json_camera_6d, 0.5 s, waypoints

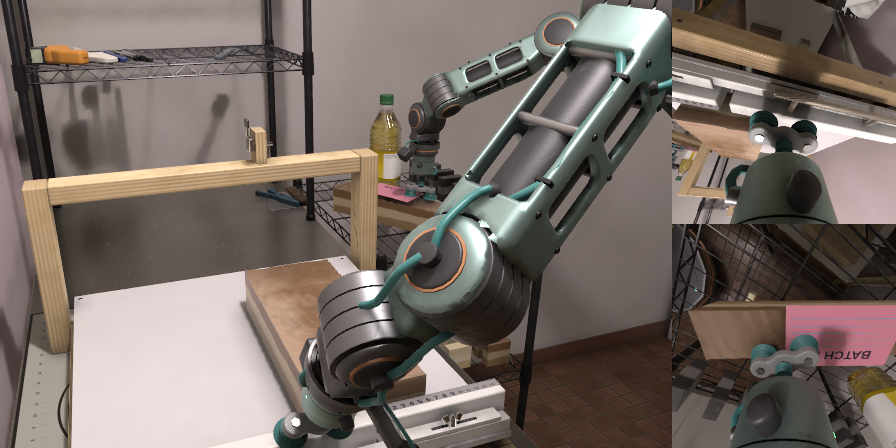R 200 -66 1523, -3 92 38, -92 -18 35, 0. L -20 195 612, -24 62 74, -92 10 -37, 40. Camera 537, 0 -93 -36
{"right": {"position": [0.200, -0.066, 1.523], "rotation": [-0.393, 0.337, -0.856, -0.919, -0.176, 0.353], "gripper": 0.000}, "left": {"position": [-0.020, 0.195, 0.612], "rotation": [0.304, 0.775, -0.553, -0.923, 0.095, -0.374], "gripper": 0.040}}

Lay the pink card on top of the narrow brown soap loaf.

{"right": {"position": [0.200, -0.054, 1.528], "rotation": [-0.394, 0.336, -0.856, -0.919, -0.170, 0.356], "gripper": 0.000}, "left": {"position": [-0.020, 0.194, 0.611], "rotation": [0.304, 0.776, -0.553, -0.923, 0.095, -0.374], "gripper": 0.040}}
